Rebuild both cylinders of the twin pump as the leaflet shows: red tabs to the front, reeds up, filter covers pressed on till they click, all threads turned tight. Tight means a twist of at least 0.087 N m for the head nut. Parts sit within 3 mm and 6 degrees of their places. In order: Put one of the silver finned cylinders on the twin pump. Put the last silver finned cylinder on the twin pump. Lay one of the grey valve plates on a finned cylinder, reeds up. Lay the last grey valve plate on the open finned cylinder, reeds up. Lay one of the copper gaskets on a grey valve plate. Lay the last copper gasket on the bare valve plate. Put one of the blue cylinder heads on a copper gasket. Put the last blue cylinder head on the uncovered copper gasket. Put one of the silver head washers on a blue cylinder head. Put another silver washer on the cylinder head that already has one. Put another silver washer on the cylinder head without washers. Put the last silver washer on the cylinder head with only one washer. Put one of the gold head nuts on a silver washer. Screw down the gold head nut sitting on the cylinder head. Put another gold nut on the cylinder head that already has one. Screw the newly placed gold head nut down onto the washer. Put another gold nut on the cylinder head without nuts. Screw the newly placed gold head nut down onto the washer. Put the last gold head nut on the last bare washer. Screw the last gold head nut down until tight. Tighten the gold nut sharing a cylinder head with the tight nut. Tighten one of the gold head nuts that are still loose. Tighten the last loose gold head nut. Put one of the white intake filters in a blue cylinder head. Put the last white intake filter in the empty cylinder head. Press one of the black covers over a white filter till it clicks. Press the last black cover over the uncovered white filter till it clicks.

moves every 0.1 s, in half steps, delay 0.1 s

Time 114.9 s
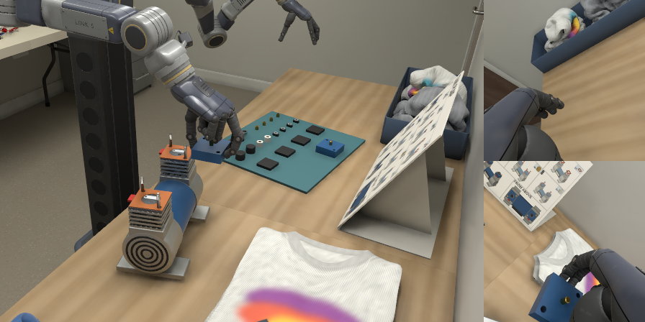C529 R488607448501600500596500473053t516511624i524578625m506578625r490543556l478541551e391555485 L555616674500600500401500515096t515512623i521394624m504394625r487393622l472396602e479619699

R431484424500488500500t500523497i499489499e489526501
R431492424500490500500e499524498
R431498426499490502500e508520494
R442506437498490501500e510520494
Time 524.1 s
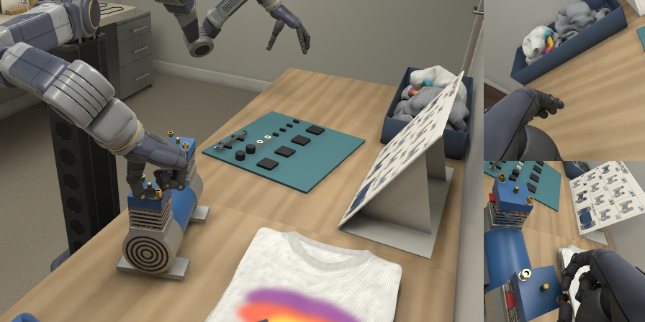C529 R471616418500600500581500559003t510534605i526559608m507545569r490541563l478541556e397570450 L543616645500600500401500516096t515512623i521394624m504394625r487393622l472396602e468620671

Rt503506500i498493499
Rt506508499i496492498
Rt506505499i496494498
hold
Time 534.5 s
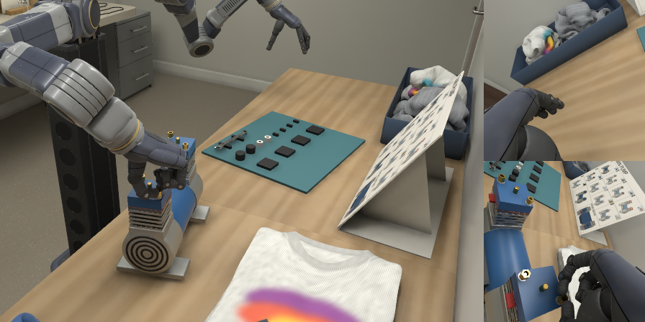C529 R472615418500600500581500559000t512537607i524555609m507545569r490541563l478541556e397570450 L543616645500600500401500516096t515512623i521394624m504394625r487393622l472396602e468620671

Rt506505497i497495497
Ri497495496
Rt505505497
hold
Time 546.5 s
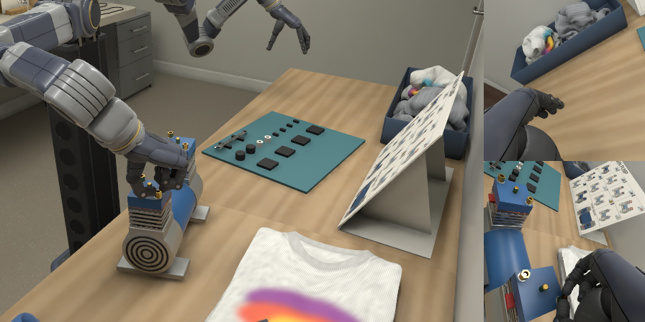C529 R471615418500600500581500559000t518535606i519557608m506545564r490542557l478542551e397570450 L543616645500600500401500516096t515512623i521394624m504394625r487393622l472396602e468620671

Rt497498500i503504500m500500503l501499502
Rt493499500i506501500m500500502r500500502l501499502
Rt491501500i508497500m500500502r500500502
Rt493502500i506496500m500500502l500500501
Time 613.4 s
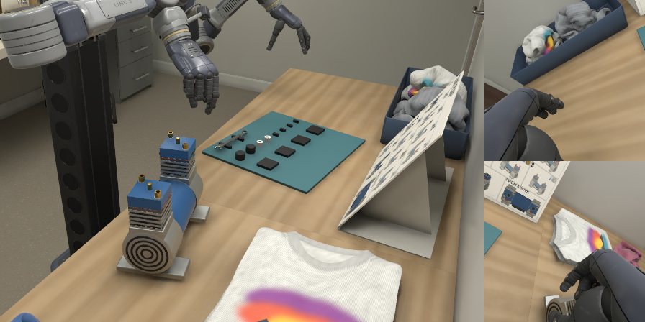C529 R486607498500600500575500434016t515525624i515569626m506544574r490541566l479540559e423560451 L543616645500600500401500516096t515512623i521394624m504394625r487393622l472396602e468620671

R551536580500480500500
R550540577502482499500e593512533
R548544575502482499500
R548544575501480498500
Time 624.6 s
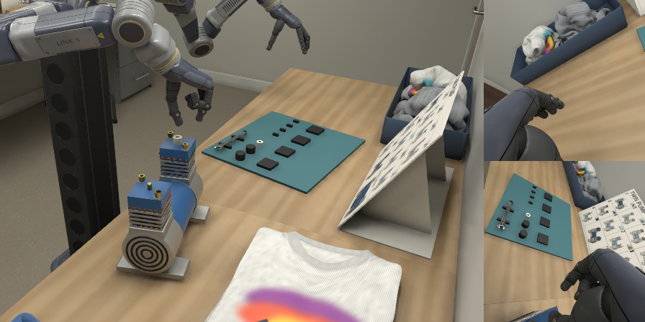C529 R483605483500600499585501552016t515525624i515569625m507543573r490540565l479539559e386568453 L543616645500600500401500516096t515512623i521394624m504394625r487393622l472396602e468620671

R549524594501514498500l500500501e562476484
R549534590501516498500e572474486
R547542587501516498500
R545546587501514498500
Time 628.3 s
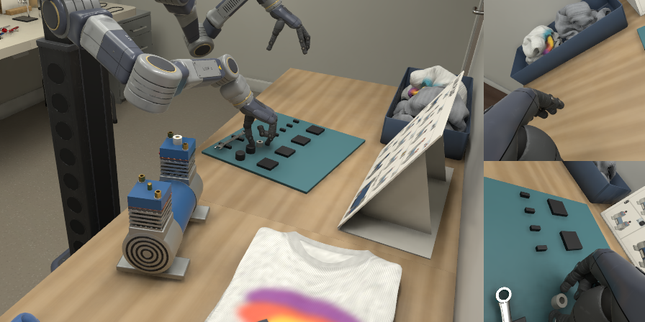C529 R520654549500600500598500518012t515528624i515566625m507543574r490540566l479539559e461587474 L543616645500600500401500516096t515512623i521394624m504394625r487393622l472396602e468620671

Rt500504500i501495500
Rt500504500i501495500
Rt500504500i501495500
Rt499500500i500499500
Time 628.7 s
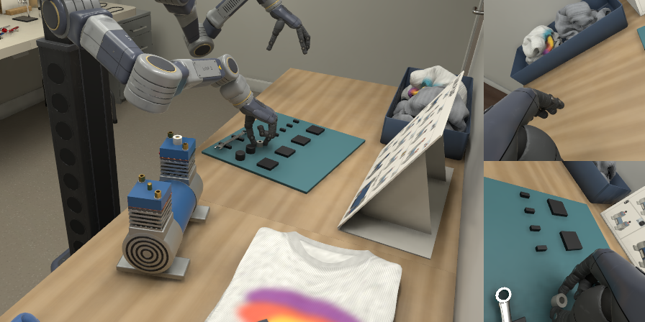C529 R520654549500600500598500518006t515531625i516562626m507543574r490540566l479539559e461587473 L543616645500600500401500516096t515512623i521394624m504394625r487393622l472396602e468620671

Rt500504498i500495498m500501499r500500499
Rt501509497i501491497m500500497r500500497l500500498
Rt502512496i502489496l501500497
Rt501511497m500500497r500500497
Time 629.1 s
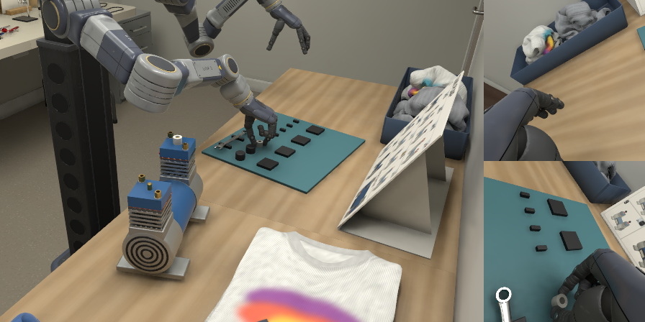C529 R520654549500600500598500518005t515532624i516560625m507543572r490540564l479539558e461587474 L543616645500600500401500516096t515512623i521394624m504394625r487393622l472396602e468620671

Rt501507498i501493498m500500497r500500497l501501497
Rt500504499i500497499m500500497r500500497
Rm500500497l500500498
Rr500501498l500501498
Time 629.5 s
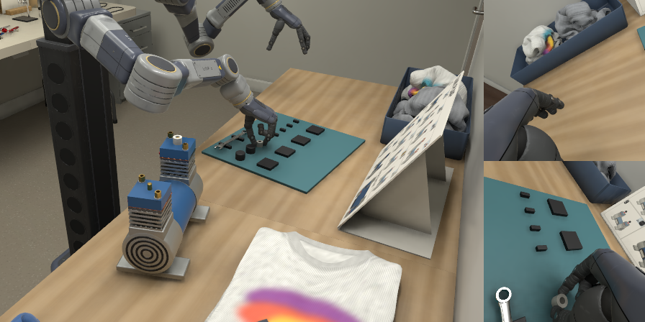C529 R520654549500600500598500518006t515532624i516561625m507544567r491540560l479540554e461587474 L543616645500600500401500516096t515512623i521394624m504394625r487393622l472396602e468620671

Rt501504499
hold
hold
hold
hold
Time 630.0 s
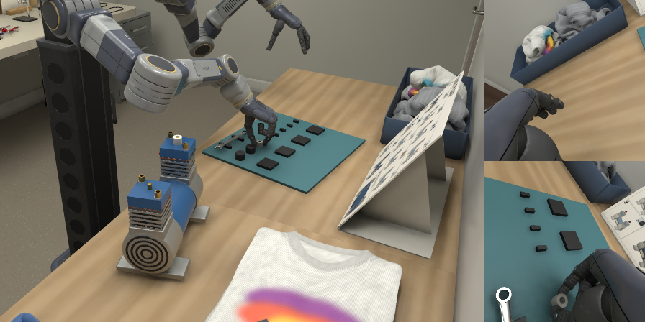C529 R520654549500600500598500518006t516532624i516561625m507544567r491541559l479541553e461587474 L543616645500600500401500516096t515512623i521394624m504394625r487393622l472396602e468620671

hold
hold
R495478495e502480494
R491454487500498500500
R481440462500496500500
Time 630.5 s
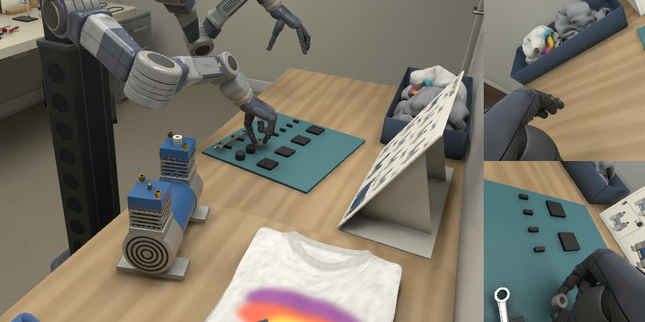C529 R519649548500600500598500518006t516532624i516561625m507544567r491541559l479541553e460583472 L543616645500600500401500516096t515512623i521394624m504394625r487393622l472396602e468620671

R471436436500492500500
R465434420500492500500i501495499r499501500l500500501e430440436
R464436418500490500500t500506499i501494499m500501499e421432440
R464438418499490502500t500507498i501492498m500501498r499501499l500500499
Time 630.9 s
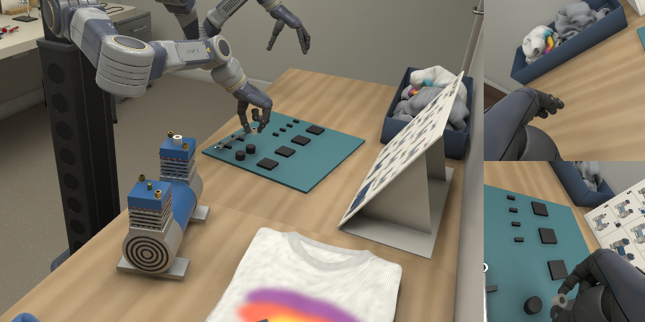C529 R513635532501600500597499524006t516532624i516561625m507544567r490541559l479541554e446571459 L543616645500600500401500516096t515512623i521394624m504394625r487393622l472396602e468620671

R464438418499490502500t500508498m500501497r500501498
R462438417502490501500t501509498i501490497l500501498
R462438417502490501500t501510497m500500498r500501498l500501498e395450474
R464438418499490502500e405462485
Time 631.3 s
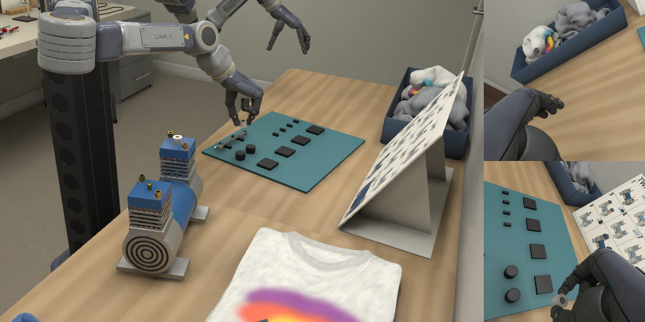C529 R505622514501600500595499531005t515532624i516560625m507545564r490542557l478542552e423560451 L543616645500600500401500516096t515512623i521394624m504394625r487393622l472396602e468620671

R464438418499490502500t501511497i502489497e407480492
R463442415500490500500r500501499e406496496
R461446413500490500500e417504503
R460454409499490502500
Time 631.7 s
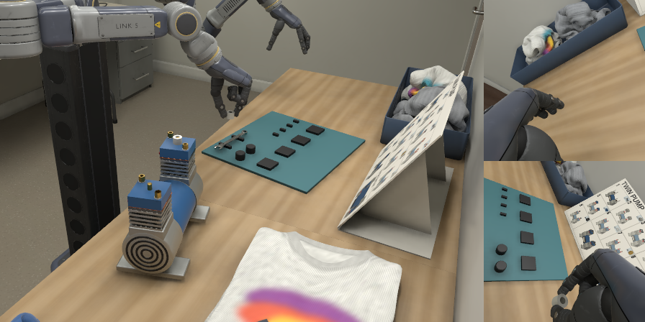C529 R496607493501600500592499539005t515533624i516560626m507545563r490543556l478542551e403558450 L543616645500600500401500516096t515512623i521394624m504394625r487393622l472396602e468620671

R459464406499490502500
R459474404500490500500e444526508
R458484402499490502500e454520509
R456494401499490502500e467526508
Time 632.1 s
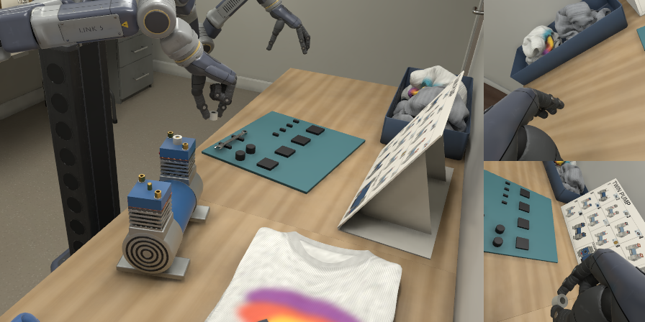C529 R488602474501600500590500544005t515533624i516560626m507545563r490543556l478542551e390563452 L543616645500600500401500516096t515512623i521394624m504394625r487393622l472396602e468620671

R456502401499490502500e474528505
R456506401500490500500e482520506
R458508402500490500500t501510498i501490497e486514505
R458508402499490502500t501508498i501491497e500508500
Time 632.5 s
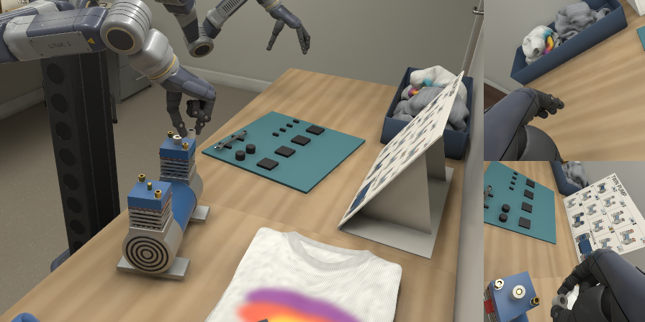C529 R479604452501600500586499551005t515532624i516560626m507545563r490543556l478542551e385568453 L543616645500600500401500516096t515512623i521394624m504394625r487393622l472396602e468620671

R458508402499490502500t501507498i501492497e507504498
R458508402498490499500t501509498i501491497e514504495
R459508406498490499500t501506498i501495498r500500501e520498493
R467512429t501507498i501494498m500500501r500499501l501499501e523500492
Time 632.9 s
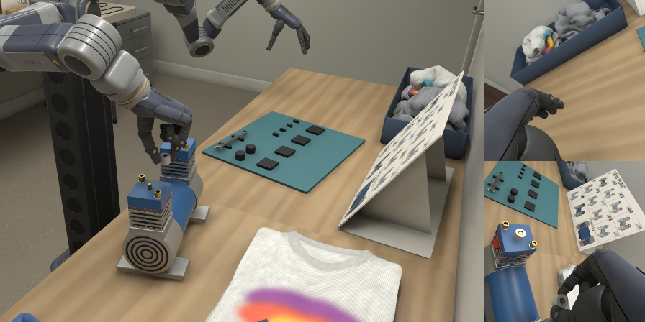C529 R470606430501600501582499557006t515532624i516560625m507545563r490543556l478542551e387569453 L543616645500600500401500516096t515512623i521394624m504394625r487393622l472396602e468620671

R477514453498496501500t501508498i501493498
R489510478t501506498i501493498
Rt501505499i501495499r500500501l500500501
Rm499500502
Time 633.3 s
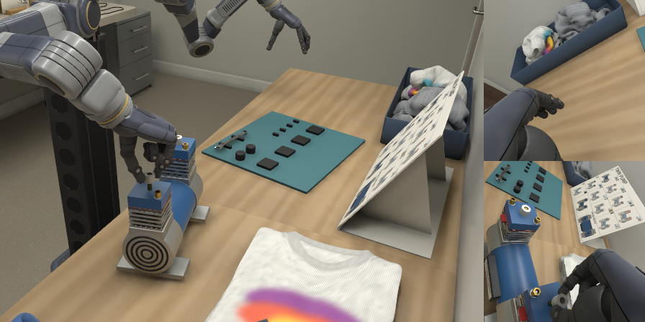C529 R467608424500600500581500559006t516532624i516561625m507545564r490542557l479541552e389570452 L543616645500600500401500516096t515512623i521394624m504394625r487393622l472396602e468620671

Rr500500502l500500501
Rl501500501
hold
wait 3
R499504504
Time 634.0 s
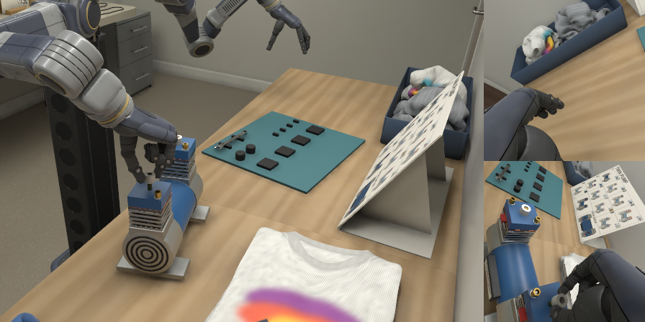C529 R467608424500600500581500559006t516532624i516561626m506545566r490542559l479541553e389570452 L543616645500600500401500516096t515512623i521394624m504394625r487393622l472396602e468620671

R497510505
R497512503
R498510501
hold
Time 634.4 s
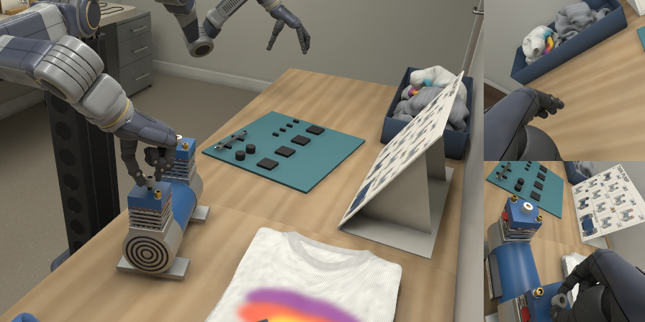C529 R467611424500600500581500559006t516532624i516561626m506545566r490542559l479541553e389571452 L543616645500600500401500516096t515512623i521394624m504394625r487393622l472396602e468620671

hold
hold
R499506502
R498514501
hold
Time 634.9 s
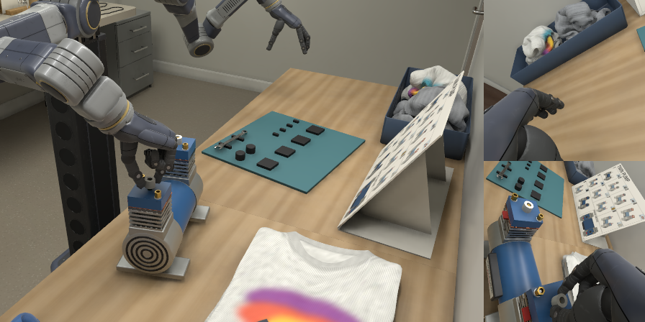C529 R467612424500600500581500559006t516532624i516561626m506545566r490542559l479541553e388572452 L543616645500600500401500516096t515512623i521394624m504394625r487393622l472396602e468620671

hold
Rt500504499i500495499
Rt500501500i500498500
Rt500499500i500501500
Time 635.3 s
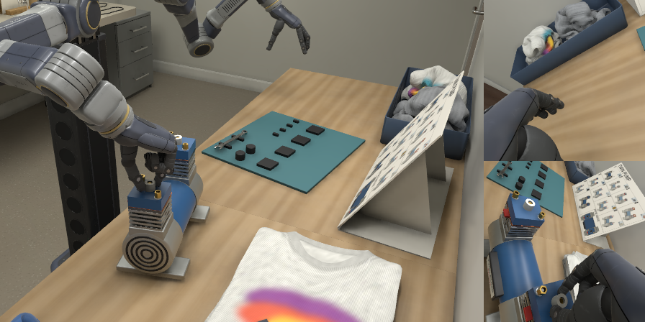C529 R467612424500600500581500559006t516532624i516561626m506545566r490542559l479541553e388573452 L543616645500600500401500516096t515512623i521394624m504394625r487393622l472396602e468620671

Rt500498500i500503500
R499502502t500497500i500504500
Rt500496500i500505500
Rt500489500i499514500m500500502r500499503l500499502
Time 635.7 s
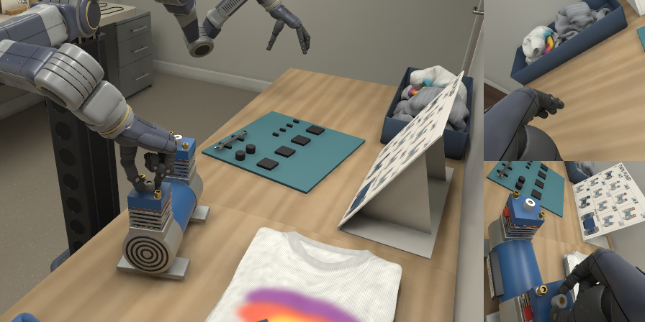C529 R467612424500600500581500559009t516529625i516562625m506545566r490542559l479541553e388573452 L543616645500600500401500516096t515512623i521394624m504394625r487393622l472396602e468620671

Rt500489500i499515500m500501503r500498503l500500503
Rt499489499i498514499m500499506r500498504l500500503
Rt499496499i499509499m500499505r500499503l500500503
R499496502t499500500i499505500m500499504
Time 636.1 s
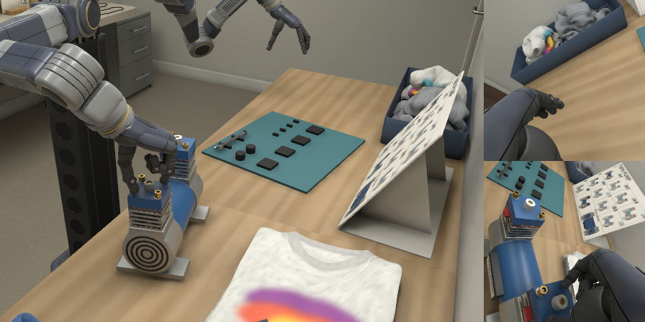C529 R467613424500600500581500559029t515517624i515577625m506544571r490540563l479541556e388573452 L543616645500600500401500516096t515512623i521394624m504394625r487393622l472396602e468620671

R502474509t500504500i500501500m500500503r500500503l500498503
R506454522500502500500t501514499i502488500m501500500r500500501l500499501e496472499
R519456555500504500500t502524495i503476496m500500497r500501498l500500498e484478504
R531470585500506500500t500499501i500496501m500500501r500500501l500500501e482492506
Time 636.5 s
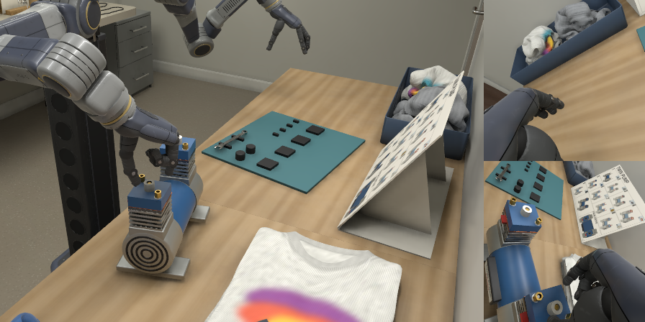C529 R469606430500600500582500558011t516530623i516568624m507544572r490540565l478539558e387569453 L543616644500600500401500516096t515512623i521394624m504394625r487393622l472396602e468620671

R538482599500506500500m500500502e486498505
R538488599500508500500m500500502l500500502e493496502
R538490599501508498500e500494500
R538492599502506499500t500498500e507488498
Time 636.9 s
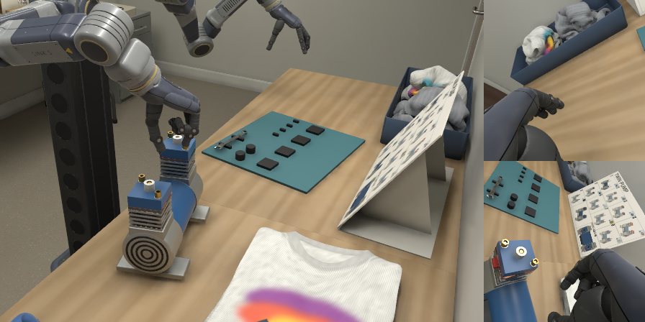C529 R477603449500600499584501553022t515522625i515573626m506544574r490540566l478539560e385568453 L543616645500600500401500516096t515512623i521394624m504394625r487393622l472396602e468620671

R537494601502506499500l501500500e514484495
R539496602500508500500e520480493
R538504599500508500500e529484491
R538512599501508498500e537482491
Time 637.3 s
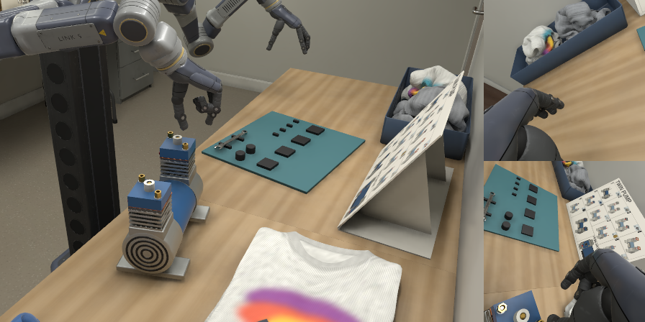C529 R485602471499600499587501549023t515521625i515573626m506544574r490540566l479539560e390564452 L543616645500600500401500516096t515512623i521394624m504394625r487393622l472396602e468620671

R536522597501508498500e546480491
R535530594501508498500e554482492
R534540590501508498500e560488491
R533548587502508499500e573488497
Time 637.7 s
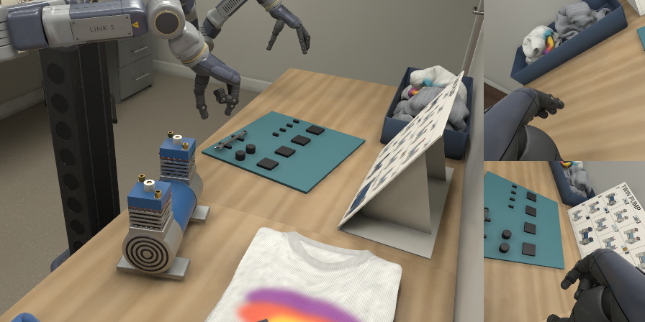C529 R495609494500600499590500543023t515520625i515573626m506544574r490540566l479539560e401559450 L543616645500600500401500516096t515512623i521394624m504394625r487393622l472396602e468620671

R531554585500508500500
R532556583500508500500
R532556583501508498500
R531556585501508498500
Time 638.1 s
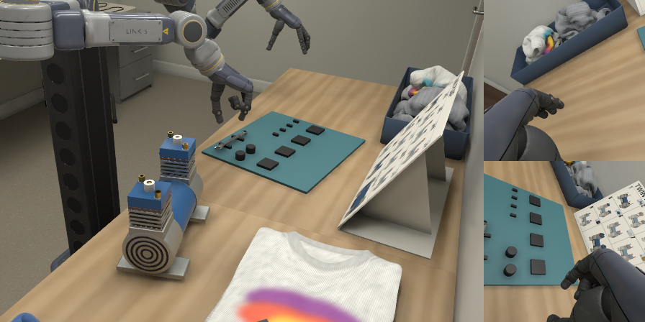C529 R502620510499600500592501539023t515520625i515573626m506544574r490540566l479539560e421559450 L543616645500600500401500516096t515512623i521394624m504394625r487393622l472396602e468620671

R532556583501508498500
R532556581501508498500
R530556581501506498500e593550539
R527556576500506500500e584550543
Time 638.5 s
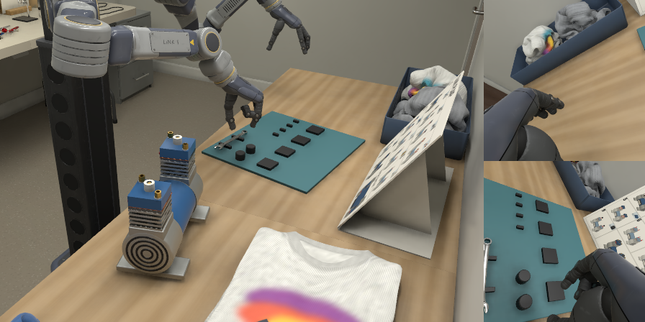C529 R509633529500600500594500534023t515520625i515573626m506544574r490540566l479539560e442569457 L543616645500600500401500516096t515512623i521394624m504394625r487393622l472396602e468620671

R520550557500506500500e563548542
R511540536e535540526
R504522516501502498500e515518512
Re503506503
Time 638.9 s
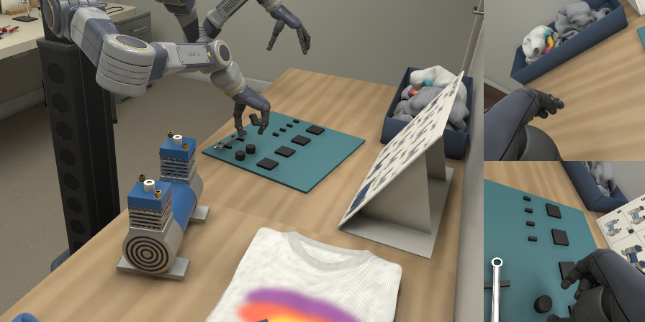C529 R513643540499600500595501531023t515520625i515573626m506544574r490540566l479539560e452576463 L543616645500600500401500516096t515512623i521394624m504394625r487393622l472396602e468620671

hold
hold
hold
hold
hold
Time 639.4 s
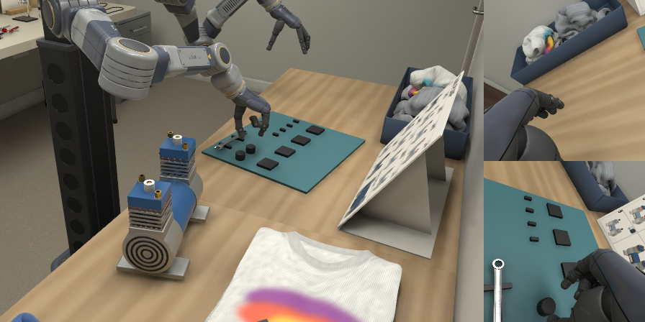C529 R513643540500600500595500530023t515520625i515573626m506544574r490540566l479539560e452576463 L543616645500600500401500516096t515512623i521394624m504394625r487393622l472396602e468620671

R497498497
hold
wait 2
R498520499
R498542499
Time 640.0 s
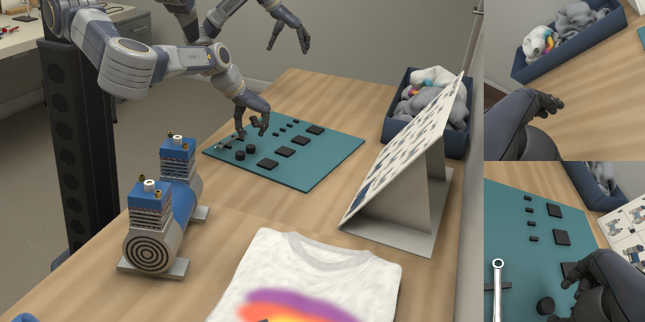C529 R513643540500600500595500530023t515520625i515573626m506544574r490540566l479539560e451578463 L543616645500600500401500516096t515512623i521394624m504394625r487393622l472396602e468620671

R498546499
R498538499
R496522499
R498508499
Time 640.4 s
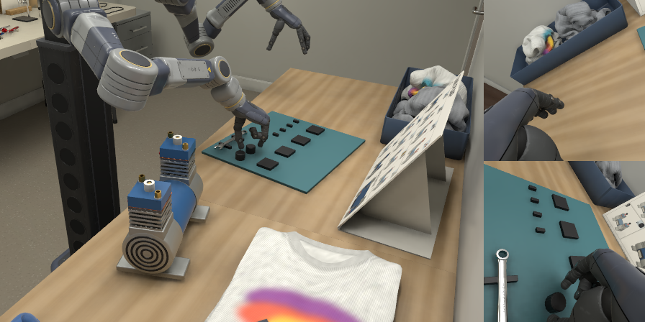C529 R513653540500600500595500530023t515520625i515573626m506544574r490540566l479539560e451584464 L543616645500600500401500516096t515512623i521394624m504394625r487393622l472396602e468620671

R498500499e502496501
Re504492501
hold
hold
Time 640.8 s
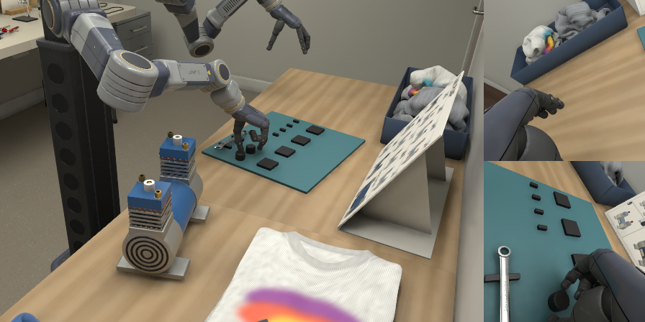C529 R513653540500600500595500530023t515520625i515573626m506544574r490540566l479539560e451583464 L543616645500600500401500516096t515512623i521394624m504394625r487393622l472396602e468620671

Rt500505500i500495500
Rt500506500i500494500
Rt500506500i500494500
Rt500505500i500493500
